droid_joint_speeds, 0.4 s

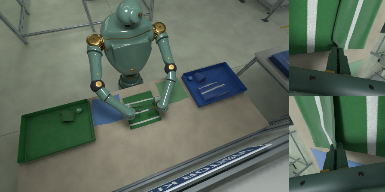R joints 83 16 -112 57 150 -106 -19, 443 -147 35, -57 2 -82, 82 -2 -57, 3. L joints 77 5 -101 40 147 -118 -17, 464 99 35, -57 0 -82, -82 3 57, 2. Torso joints 346. Base. Camera 879 -190 1094, -42 19 -89, 33 94 4

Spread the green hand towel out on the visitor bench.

[0.04, 0.07, 0.01, 0.17, -0.20, 0.19, 0.01, 0.87, 0.03, 0.05, 0.01, 0.12, -0.15, 0.15, -0.01, 0.86, 0.000, 0.000, 0.000, 0.000]
